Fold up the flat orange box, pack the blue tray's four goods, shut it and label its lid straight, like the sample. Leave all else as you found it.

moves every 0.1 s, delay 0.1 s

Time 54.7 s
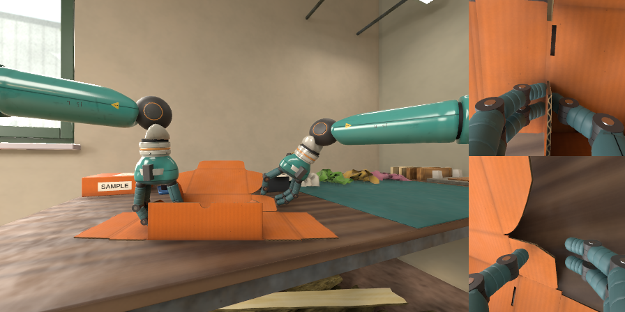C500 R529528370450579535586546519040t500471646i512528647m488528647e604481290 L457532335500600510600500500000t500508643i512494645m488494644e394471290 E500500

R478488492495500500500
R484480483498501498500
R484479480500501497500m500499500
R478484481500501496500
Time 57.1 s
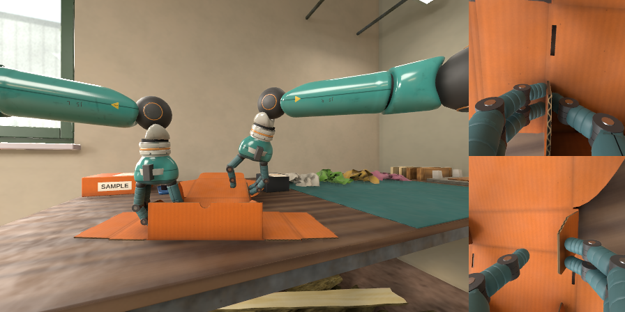C500 R507518359473590534596525509036t500473646i512526647m488526646e586469300 L457532335500600510600500500000t500508643i512494645m488494644e394471290 E500500

R502501504499503491500t500506500i500495500m500495500
R501501504500503491500t500506500i500495500m500496500
R501500503500503492500t500506500i500495500m500496500
R501500503500503493500t500506500i500495500m500496500
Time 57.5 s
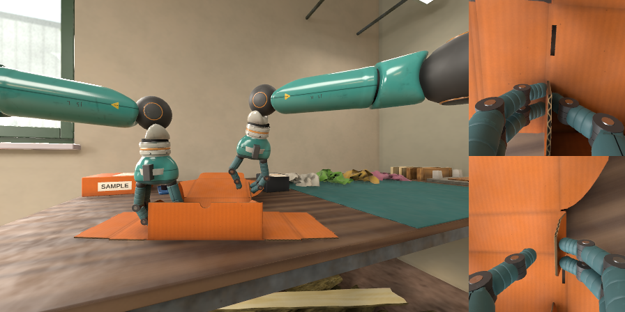C500 R509518360486593534599513504023t500481646i512521647m488521646e581466301 L457532335500600510600500500000t500508643i512494645m488494644e394471290 E500500

R501499503500502493500t500506500i500495500m500496500
R501499503500502494500t500506500i500495500m500496500
R501500503499502495500t500506500i500495500m500496500
R501500503t500506500i500495500m500496500
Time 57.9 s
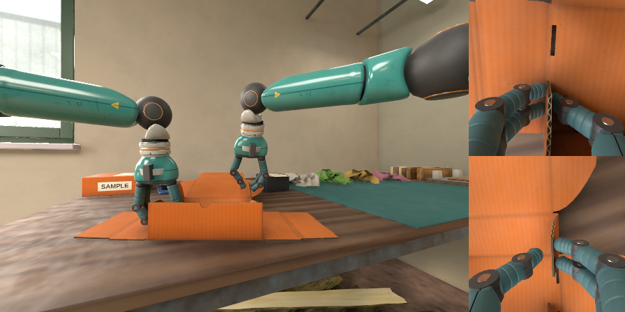C500 R510517360496594535600504501011t500488646i512515647m488517646e576464302 L457532335500600510600500500000t500508643i512494645m488494644e394471290 E500500

R501501503500501498500t500506500i500494500m500496500
R501503503500501498500i500494499m500495500
R500503503i500494499m500495500
R500503502500500499500t500501499i500500499m500495500
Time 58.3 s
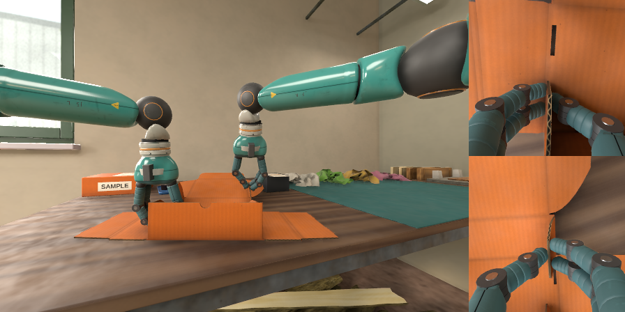C500 R510517361499594534600501499001t500493646i512511647m488513646e574463303 L457532335500600510600500500000t500508643i512494645m488494644e394471290 E500500

Rt500502499i500499500m500499500
Rt500507497i500495499m500497499
Rt500512495i500491497m500494497
Rt500515493i500489495m500491496
R500502501i500489495m500491496
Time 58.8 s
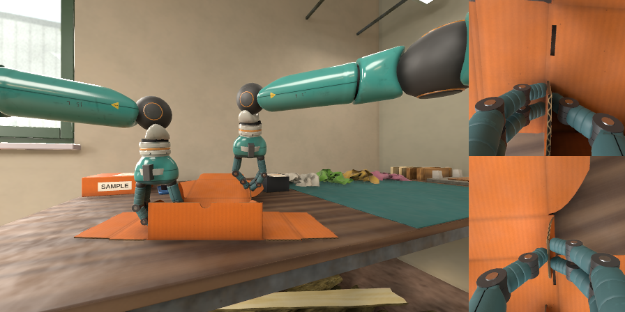C500 R511517361500594535600500499000t500494646i512510647m488510647e574463303 L457532335500600510600500500000t500508643i512494645m488494644e394471290 E500500

R499502495503501500500
R499502488507502500500
R499504484511503500500
R499506483514503499500
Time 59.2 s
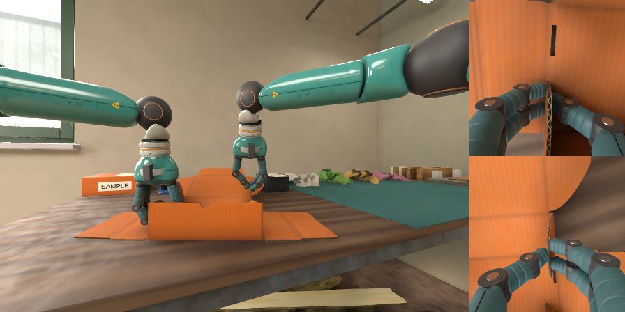C500 R510517358501592540600500498000t500495646i512510647m488510646e577463302 L457532335500600510600499500000t500508643i512494645m488494644e394471290 E500500

R499507483516502499500
R499509485517501499500
R499510487517501499500
R499512487517501499500
